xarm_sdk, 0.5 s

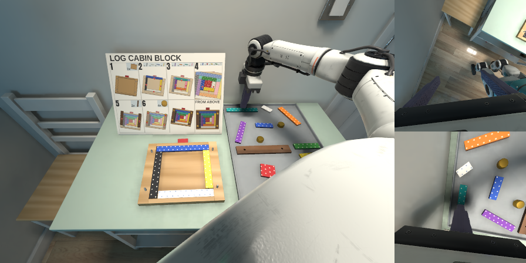R 513 -552 40, 6 -5 -100, -83 56 -8, 0. L 259 402 307, 0 0 -100, 0 -100 0, 128. Base. Head -34 48. Camera 135 -45 525, 55 -38 -74, -56 -83 0
right.set_servo_cartesian([512.8, -551.7, 40.2, -175.3, -0.2, -124.1])
right.set_gripper_position(0)
left.set_servo_cartesian([259.4, 402.0, 307.0, 180.0, -0.1, 0.1])
left.set_gripper_position(850)
base.move(0.0, 0.0, 0.0)
head.move(-34.4, 48.0)

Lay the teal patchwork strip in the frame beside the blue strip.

right.set_servo_cartesian([512.9, -551.5, 33.2, -175.3, -0.2, -124.0])
left.set_servo_cartesian([259.5, 402.1, 306.9, 180.0, -0.1, 0.1])
head.move(-34.3, 48.0)
